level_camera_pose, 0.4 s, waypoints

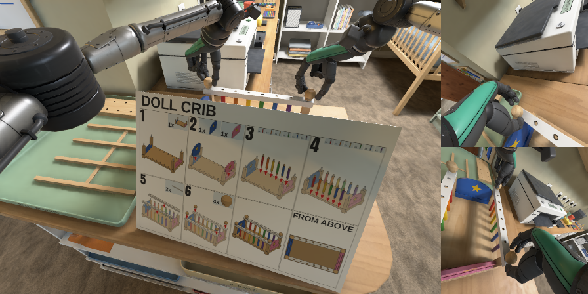R 229 292 484, 0 100 -1, -59 1 80, 32, tips 16 23 124, 24 71 126, 6 70 125, -10 39 64, -22 39 59. L -45 289 572, 1 100 1, 61 0 -79, 33, tips 15 -23 124, 23 -70 125, 7 -71 126, -10 -40 65, -22 -39 58. Base. Head 11 34. Camera 453, -3 71 70, 100 4 0
R557573371500600499441501580032t500500500i500500500m500500500r500500500l500500500 L489572393501600501561500421033t500500500i500500500m500500500r500500500l500500500 B500500500 E500500

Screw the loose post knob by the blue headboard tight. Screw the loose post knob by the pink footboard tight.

R557573371499600499421500562033t500499500r500501501l501500501 L489572393500600501580500440033r500500501l500500501
